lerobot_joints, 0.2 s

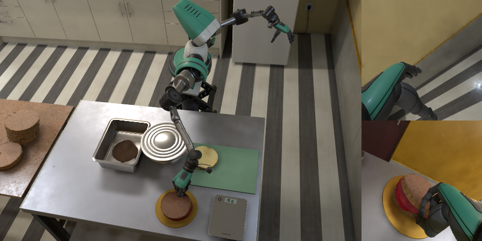R joints 49 113 -78 66 -115 57 -88, 129 -897 44, -10 -21 -97, -41 -88 23, 0, tips 18 40 105, 19 56 107, 6 45 63, -10 43 56, -22 42 51. L joints 100 42 -60 96 65 -97 46, 572 168 248, 0 0 -100, -100 0 0, 96, tips 15 12 123, 21 -106 124, 4 -106 125, -13 -107 122, -28 -104 102. Torso joints 223. Base. Camera 437 -1683 1566, -21 63 -75, 97 21 -9
{"right_j1.pos": 49.2, "right_j2.pos": 112.6, "right_j3.pos": -77.5, "right_j4.pos": 66.0, "right_j5.pos": -114.6, "right_j6.pos": 56.7, "right_j7.pos": -88.0, "right_grip.pos": 0, "right_thumb_x.pos": 17.9, "right_thumb_y.pos": 39.8, "right_thumb_z.pos": 105.1, "right_index_x.pos": 19.2, "right_index_y.pos": 55.6, "right_index_z.pos": 107.3, "right_middle_x.pos": 6.3, "right_middle_y.pos": 45.0, "right_middle_z.pos": 62.9, "right_ring_x.pos": -10.3, "right_ring_y.pos": 43.2, "right_ring_z.pos": 56.1, "right_little_x.pos": -22.0, "right_little_y.pos": 41.7, "right_little_z.pos": 51.2, "left_j1.pos": 100.3, "left_j2.pos": 42.0, "left_j3.pos": -59.8, "left_j4.pos": 96.1, "left_j5.pos": 65.0, "left_j6.pos": -97.0, "left_j7.pos": 45.7, "left_grip.pos": 100, "left_thumb_x.pos": 15.1, "left_thumb_y.pos": 12.0, "left_thumb_z.pos": 123.1, "left_index_x.pos": 21.1, "left_index_y.pos": -105.6, "left_index_z.pos": 124.2, "left_middle_x.pos": 4.0, "left_middle_y.pos": -106.2, "left_middle_z.pos": 125.3, "left_ring_x.pos": -12.5, "left_ring_y.pos": -106.9, "left_ring_z.pos": 121.5, "left_little_x.pos": -28.1, "left_little_y.pos": -104.4, "left_little_z.pos": 102.2, "t1.pos": 223.4, "forward.pos": 0.0, "left.pos": 0.0, "turn_left.pos": 0.0}

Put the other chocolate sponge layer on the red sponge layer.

{"right_j1.pos": 49.2, "right_j2.pos": 112.9, "right_j3.pos": -77.5, "right_j4.pos": 66.7, "right_j5.pos": -114.7, "right_j6.pos": 56.9, "right_j7.pos": -87.6, "right_grip.pos": 10, "right_thumb_x.pos": 16.9, "right_thumb_y.pos": 26.7, "right_thumb_z.pos": 107.1, "right_index_x.pos": 17.2, "right_index_y.pos": 68.1, "right_index_z.pos": 107.3, "right_middle_x.pos": 6.3, "right_middle_y.pos": 44.4, "right_middle_z.pos": 71.0, "right_ring_x.pos": -10.3, "right_ring_y.pos": 41.6, "right_ring_z.pos": 61.7, "right_little_x.pos": -21.0, "right_little_y.pos": 39.1, "right_little_z.pos": 56.2, "left_j1.pos": 100.3, "left_j2.pos": 42.0, "left_j3.pos": -59.8, "left_j4.pos": 96.1, "left_j5.pos": 65.0, "left_j6.pos": -97.0, "left_j7.pos": 45.6, "left_grip.pos": 100, "left_thumb_x.pos": 15.1, "left_thumb_y.pos": 12.0, "left_thumb_z.pos": 123.1, "left_index_x.pos": 21.1, "left_index_y.pos": -105.6, "left_index_z.pos": 124.2, "left_middle_x.pos": 4.0, "left_middle_y.pos": -106.2, "left_middle_z.pos": 125.3, "left_ring_x.pos": -12.5, "left_ring_y.pos": -106.9, "left_ring_z.pos": 121.5, "left_little_x.pos": -28.1, "left_little_y.pos": -104.4, "left_little_z.pos": 102.2, "t1.pos": 223.4, "forward.pos": 0.1, "left.pos": 0.0, "turn_left.pos": 0.0}
